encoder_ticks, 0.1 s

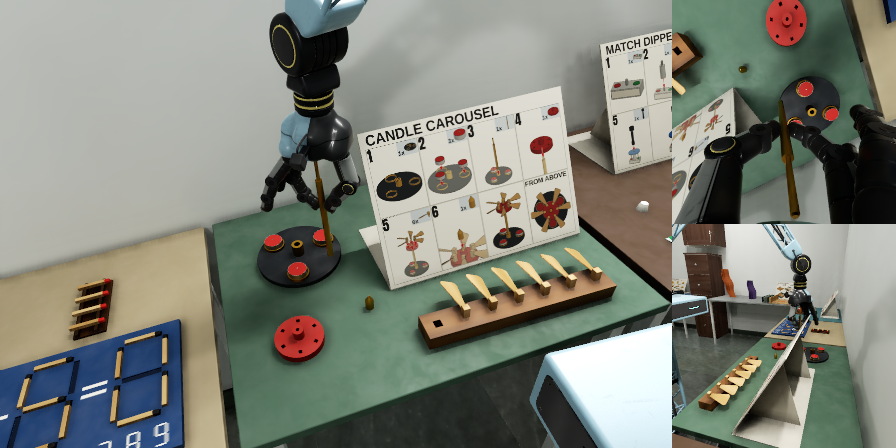R joints -35 36 -4 105 7 36 -34, 616 362 188, 2 5 -100, 49 87 5, 5, tips 0 -15 175, 30 95 176, 0 13 177, -30 97 176. Torso joints 577. Camera -7 419 653, 76 -9 -64, -20 -97 -10
1648,2457,2005,3246,2124,2462,1665,5,0,-15,175,30,95,176,0,13,177,-30,97,176,577

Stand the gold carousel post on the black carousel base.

1645,2495,2003,3172,2126,2489,1669,0,0,5,166,30,94,177,0,-18,160,-30,97,176,577
